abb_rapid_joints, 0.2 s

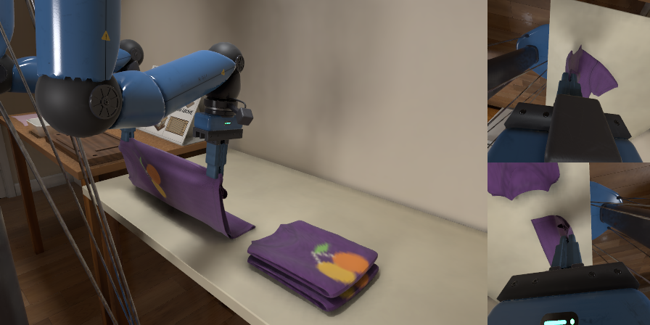R joints -13 -17 118 2 -108 -76, 297 -158 929, -12 1 -99, -99 1 12, 4. L joints 0 -17 118 0 -108 89, 301 217 928, -12 0 -99, 99 -2 -12, 4. Torso joints 817. Base. Camera -163 -684 1199, 68 65 -34, 70 -72 1
T_ROB_R: MoveAbsJ [-13.0,-16.8,118.3,2.0,-108.0,-75.6], vmax, fine, tool0;
T_ROB_R: g_MoveTo 3.8;
T_ROB_L: MoveAbsJ [0.4,-17.0,118.3,0.0,-108.3,88.7], vmax, fine, tool0;
T_ROB_L: g_MoveTo 3.6;
Set_torso [817.1];
Set_base [0.0,0.0,0.0];

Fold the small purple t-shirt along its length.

T_ROB_R: MoveAbsJ [-13.0,-16.2,117.3,2.0,-108.0,-75.6], vmax, fine, tool0;
T_ROB_R: g_MoveTo 4.4;
T_ROB_L: MoveAbsJ [0.3,-16.7,117.4,-0.1,-107.8,88.7], vmax, fine, tool0;
T_ROB_L: g_MoveTo 3.7;
Set_base [0.0,-0.1,0.0];
